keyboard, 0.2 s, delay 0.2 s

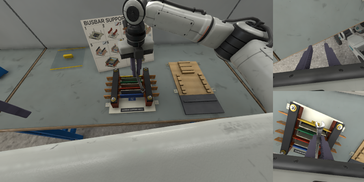R -2 362 334, 0 100 -1, 96 0 28, 14. L -419 327 115, 0 100 0, 97 0 -26, 41. Base. Camera 467, 0 85 53, 100 0 0

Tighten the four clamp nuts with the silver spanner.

R> a20 f10 w1 q6 x13
